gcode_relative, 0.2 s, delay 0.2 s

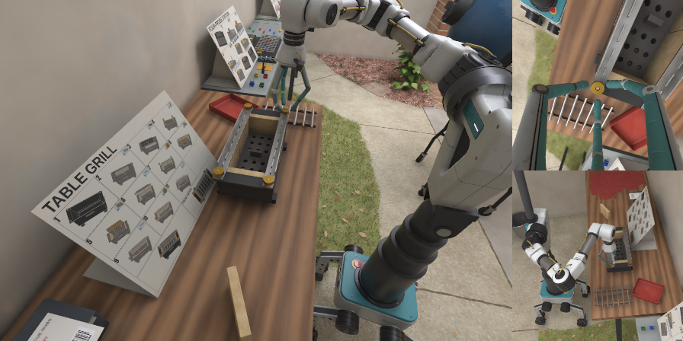R 517 -188 1009, 0 0 -100, 100 -1 0, 37, tips 0 -25 199, 22 13 200, -21 13 199. Base. Camera 362 583 1462, 22 -68 -70, -94 -34 3

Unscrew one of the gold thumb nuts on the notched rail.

G91 G1 X0.0 Y0.0 Z0.0 A0.0 B0.1 C-23.6 S36.9
